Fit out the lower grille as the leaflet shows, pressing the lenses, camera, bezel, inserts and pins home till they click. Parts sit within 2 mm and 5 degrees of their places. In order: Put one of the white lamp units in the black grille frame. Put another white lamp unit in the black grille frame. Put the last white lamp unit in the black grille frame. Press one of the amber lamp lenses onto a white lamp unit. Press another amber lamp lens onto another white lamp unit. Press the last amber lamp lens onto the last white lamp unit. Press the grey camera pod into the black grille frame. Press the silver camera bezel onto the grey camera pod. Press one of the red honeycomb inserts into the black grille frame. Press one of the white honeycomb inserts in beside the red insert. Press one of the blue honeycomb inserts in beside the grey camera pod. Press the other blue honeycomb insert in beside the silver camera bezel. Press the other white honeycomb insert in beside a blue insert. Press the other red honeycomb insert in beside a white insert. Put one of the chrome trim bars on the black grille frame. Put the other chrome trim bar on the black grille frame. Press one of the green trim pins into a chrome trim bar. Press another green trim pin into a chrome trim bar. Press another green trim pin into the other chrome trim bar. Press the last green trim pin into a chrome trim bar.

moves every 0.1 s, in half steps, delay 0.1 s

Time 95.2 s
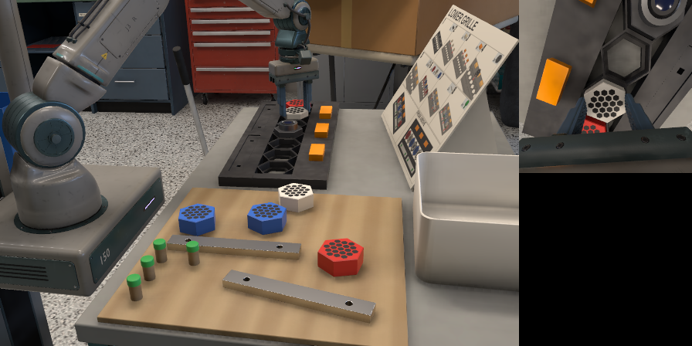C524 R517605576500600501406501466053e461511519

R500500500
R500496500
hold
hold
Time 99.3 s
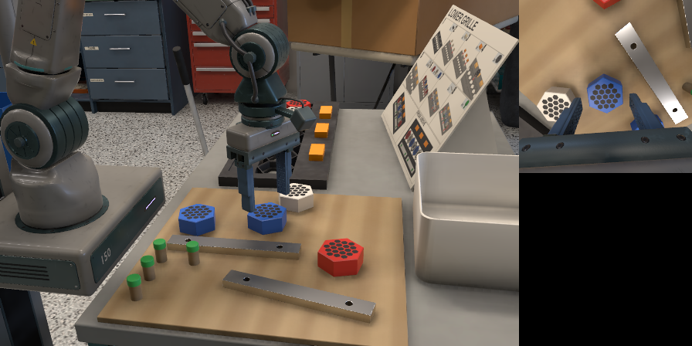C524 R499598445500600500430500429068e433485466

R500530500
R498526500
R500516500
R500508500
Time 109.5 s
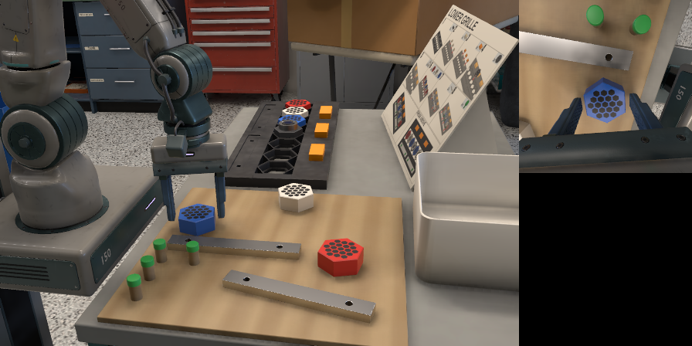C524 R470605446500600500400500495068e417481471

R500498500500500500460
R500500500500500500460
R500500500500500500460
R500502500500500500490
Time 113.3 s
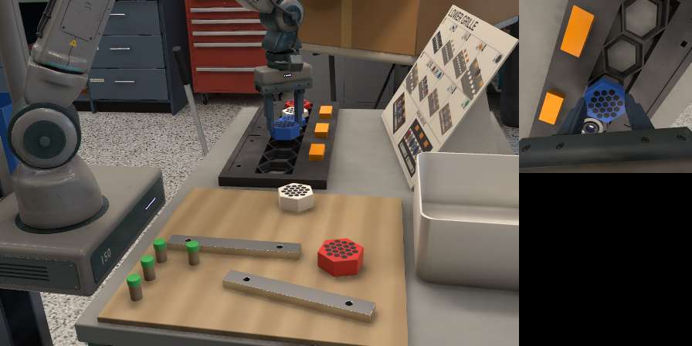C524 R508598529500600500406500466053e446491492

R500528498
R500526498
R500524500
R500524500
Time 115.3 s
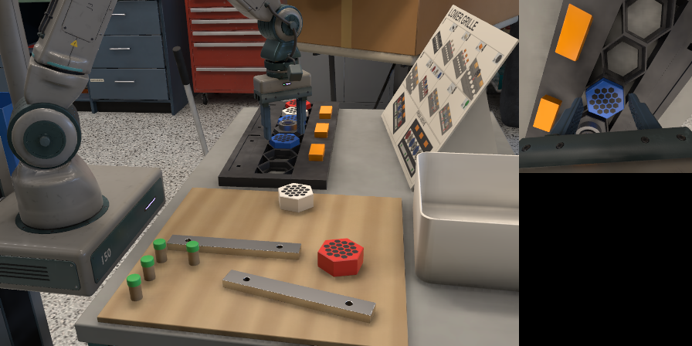C524 R508600527501600501406501466065e447491492

R502472410500512500503
R504486398500512500500
R504494396498512502500
R503496396498512502500
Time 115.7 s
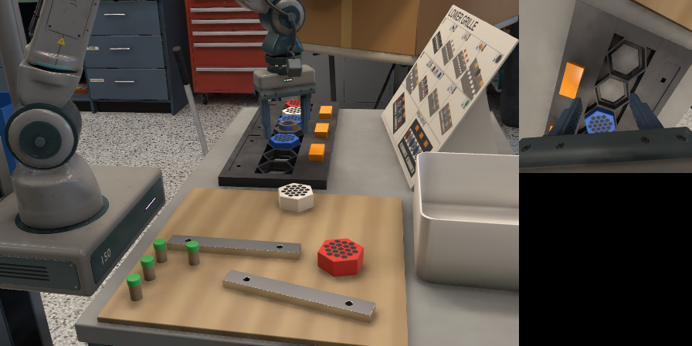C524 R509595509501600500404501473068e441488485

R502496398500514500500
R502496398500514500500
R502496396500512500500
R503498396498512500500
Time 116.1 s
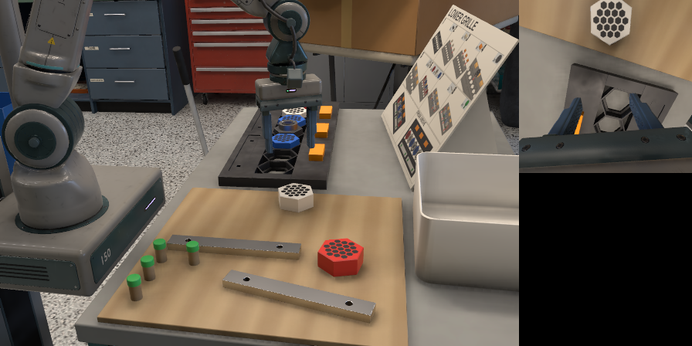C524 R510595487500600500401500483068e438486479

R502500400498512500500
R503506406500512500500
R503514426500510500500
R500522455
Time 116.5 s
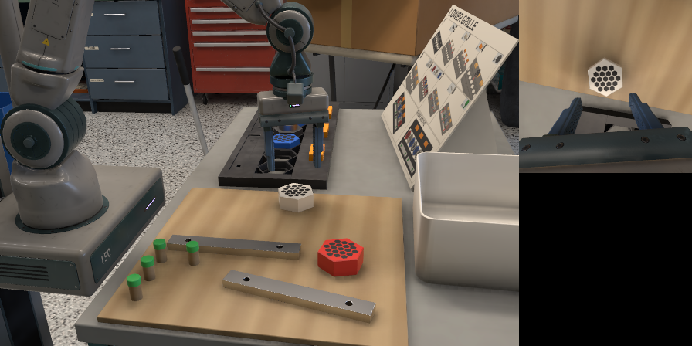C524 R511595469500600500400500490068e438486474

R498520480
R499512494
hold
hold
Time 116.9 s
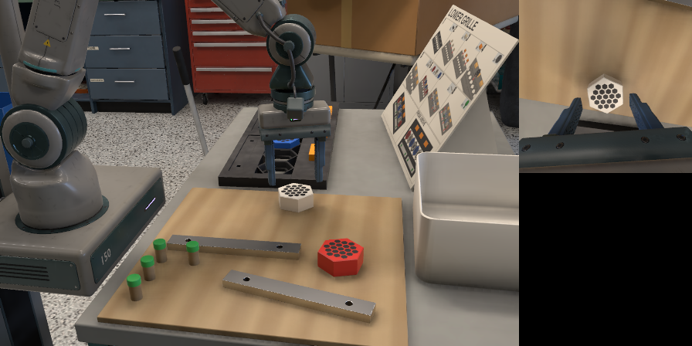C524 R511599462500600500400500493068e441487472

hold
R500512500
R500524500
R500530500
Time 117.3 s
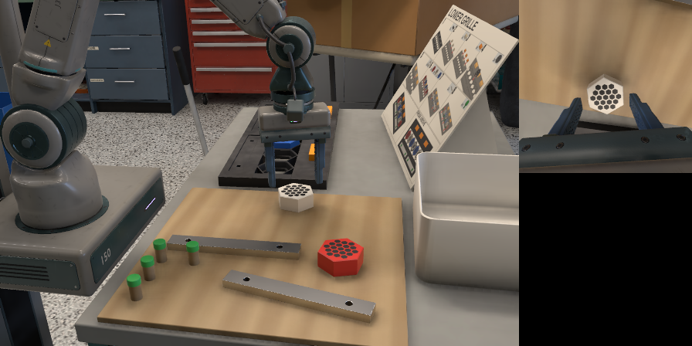C524 R511600462500600500400500492068e441488472

R500526500
R498516500
hold
R500500500
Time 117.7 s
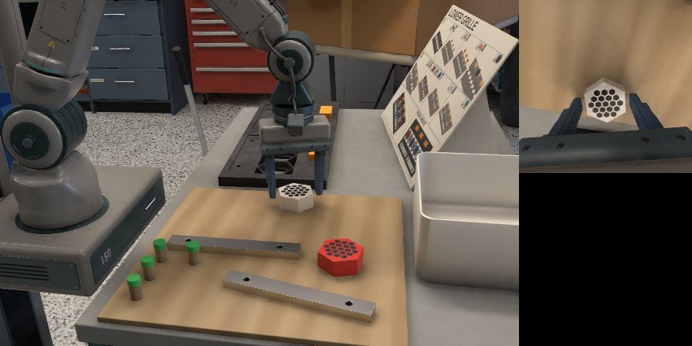C524 R511605463500600500400500492068e444489472

R500500500500500500460
R500502500500500500460
R500502500500500500460
R500502500500500500490
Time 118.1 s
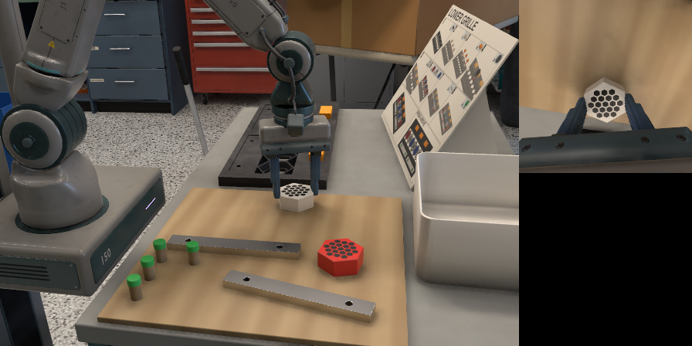C524 R511605463500600500400500493053e445489472

R500502500500500500490
R500502500500500500490
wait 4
R499474506500498500500
R498450521500494500500
R495444554500488500500
R493456587500484502500
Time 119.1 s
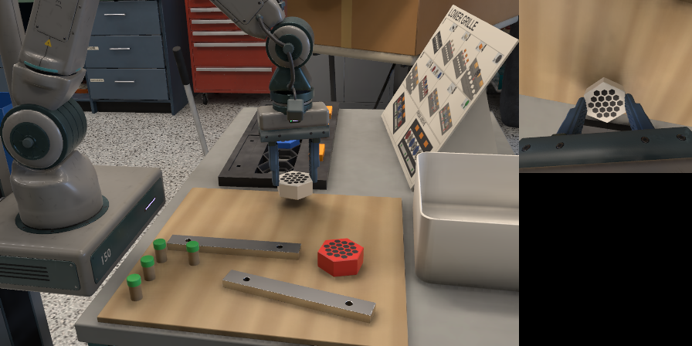C524 R510598466501600500401501490053e441487472

R491474607500484502500
R490488614500484500500
R490496614500484500500
R490500614502484500500
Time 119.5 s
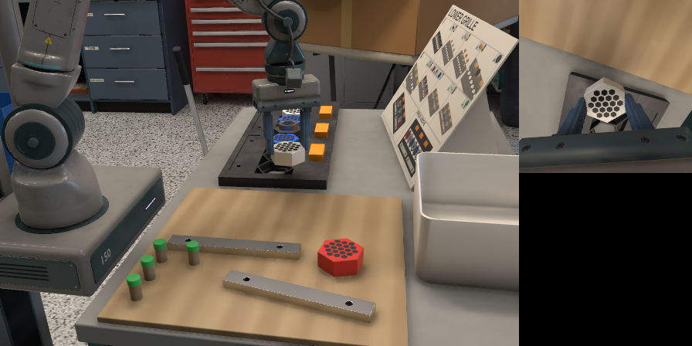C524 R508593488500600500403500478053e436486478

R490504612502484500500
R492508601500486500500
R495516572500490500500
R497524539500494500500
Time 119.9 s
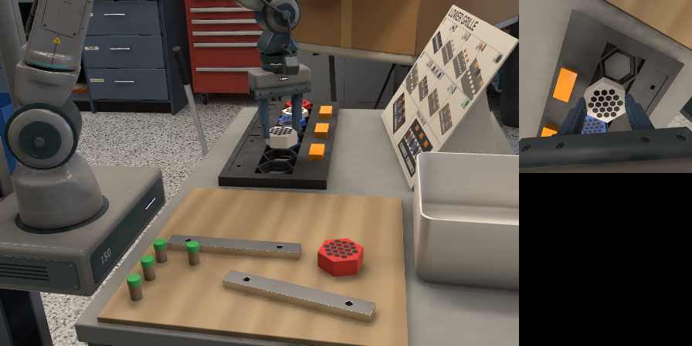C524 R506595510500600499405500467053e438486484

R499518514
hold
hold
R500500498
hold
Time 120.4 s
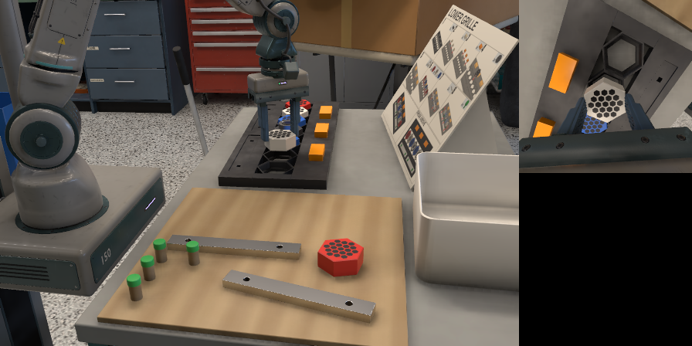C524 R506598513500600500406500466053e440487486

hold
R500514498
R498528498
R500532498500500498500
R500526498
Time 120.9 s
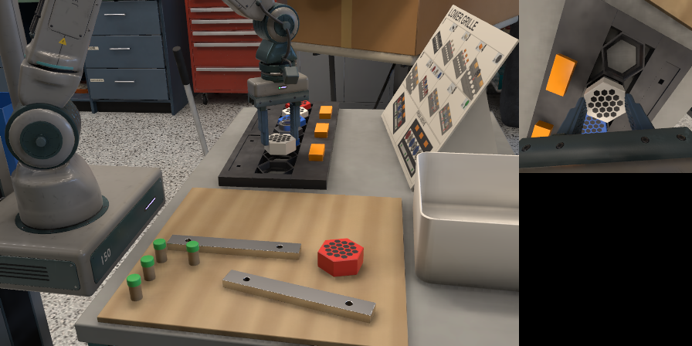C524 R506601513500600500406500466053e442488486

R500524500
R500526500
R500524500
R500530500
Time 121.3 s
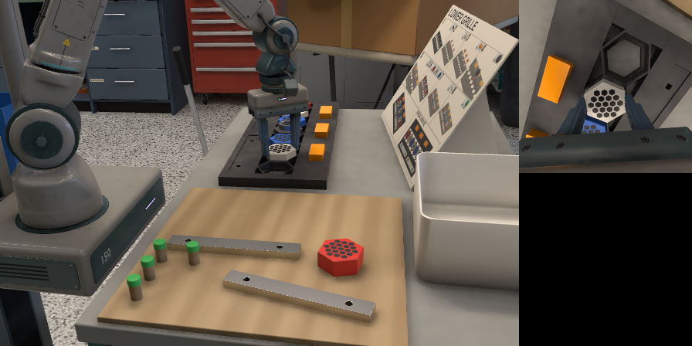C524 R506605513501600500406501466053e444489487

R500532500
R500528500
R500514500
R500500500
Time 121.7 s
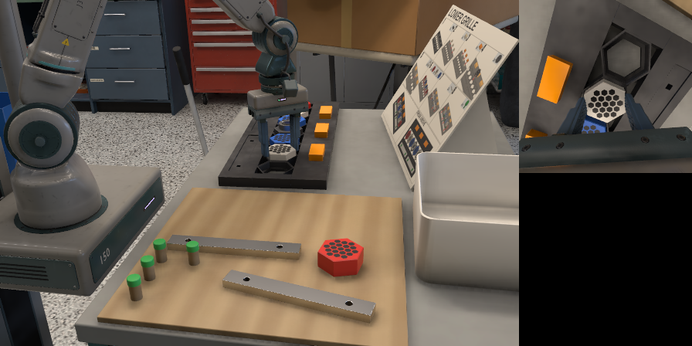C524 R505605513501600500406501466053e445489487

R500498500
hold
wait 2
R500498500500498500512
hold
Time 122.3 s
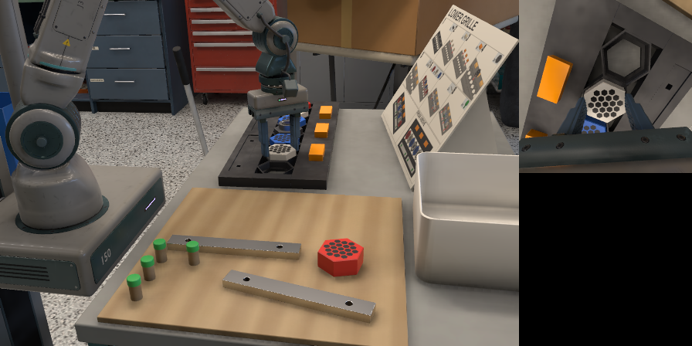C524 R505605513501600500406501466053e444489487

hold
hold
R499496496
R502480487500494500500
